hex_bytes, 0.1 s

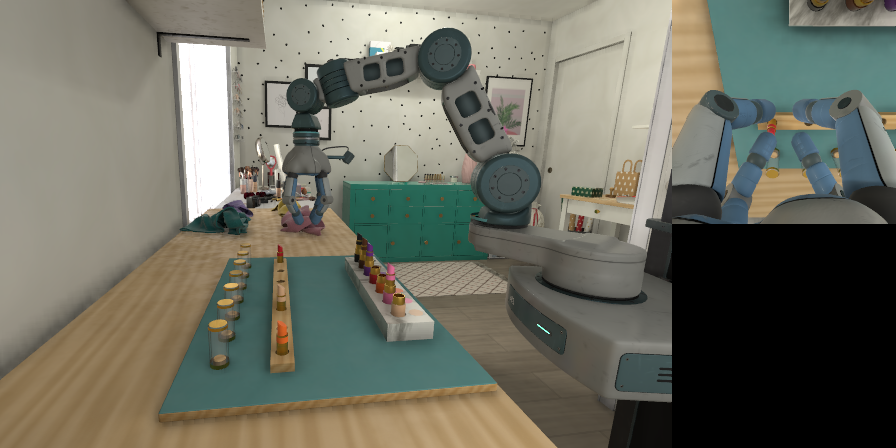R -65 142 805, 1 100 0, -58 0 -81, 30, tips 0 -25 158, 25 0 158, 0 25 158, -25 0 158. Base. Camera 282, 0 20 98, 100 -2 0

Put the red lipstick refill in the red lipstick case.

759856881800800800CF4800800800800800800800800800800800800800800800
